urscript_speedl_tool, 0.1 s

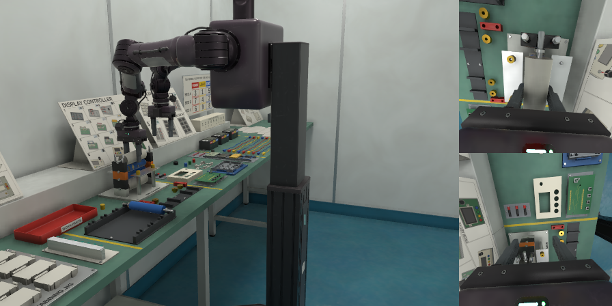R -291 310 1723, 0 100 0, 93 0 -38, 70. L -390 387 1586, 0 100 0, -92 0 38, 43. Base. Camera 525, 0 22 97, 100 1 0

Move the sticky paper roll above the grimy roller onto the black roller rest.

speedl(in_tool([0.000, 0.000, 0.000, 0.00, 0.00, 0.00]), a=5) # right
rq_move(93) # right
speedl(in_tool([0.000, 0.001, -0.069, 0.00, 0.00, 0.00]), a=5) # left
rq_move(170) # left
set_base([0.000, 0.000, 0.00])
